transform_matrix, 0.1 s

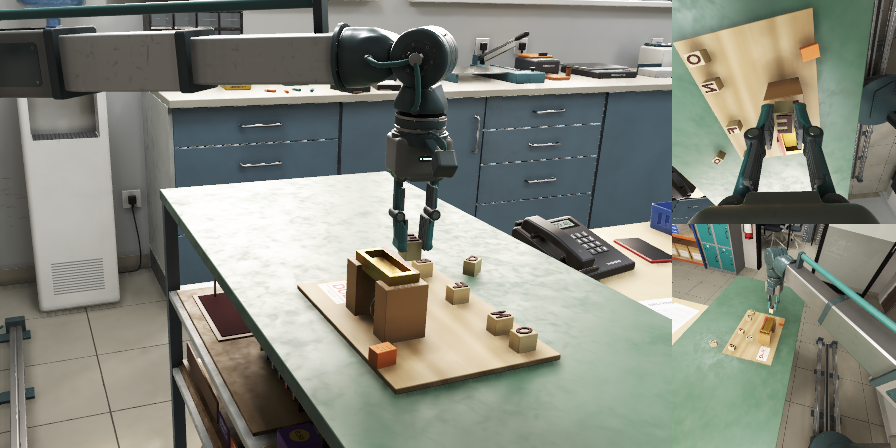R 644 -561 163, 0 0 -100, -99 16 0, 21. Base. Camera 196 -1323 469, 39 87 -31, 92 -40 3
matrix: -0.161 -0.987 0.000 0.644 -0.987 0.161 -0.001 -0.561 0.000 0.000 -1.000 0.163; gripper: 0.021
base: 0.000 0.000 0.000

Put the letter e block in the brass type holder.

matrix: 0.370 -0.929 0.001 0.649 -0.929 -0.370 0.000 -0.527 0.000 0.000 -1.000 0.173; gripper: 0.009
